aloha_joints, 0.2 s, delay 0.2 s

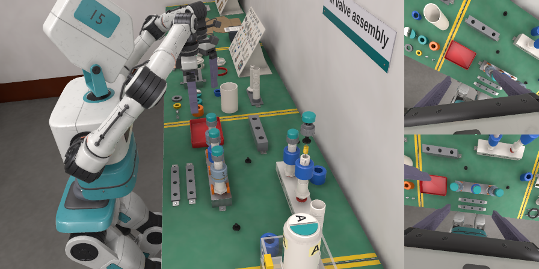R joints 137 6 -98 77 -44 98 -109, 372 22 357, 0 0 -100, 0 -100 0, 128. L joints 126 45 -91 95 119 -111 94, 410 226 327, 0 0 -100, 61 -79 0, 128. Torso joints 289. Base. Camera 393 -1103 994, 0 82 -57, 99 -5 -8
[2.195, 0.781, -1.587, 1.665, 2.076, -1.935, 1.636, 1.00, 2.394, 0.100, -1.714, 1.340, -0.762, 1.714, -1.903, 1.00, 0.289, 0.000, 0.000, 0.000]

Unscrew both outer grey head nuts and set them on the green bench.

[2.275, 0.684, -1.698, 1.616, 2.142, -1.860, 1.567, 0.69, 2.396, 0.185, -1.764, 1.365, -0.775, 1.722, -1.852, 0.69, 0.288, 0.000, 0.000, 0.000]
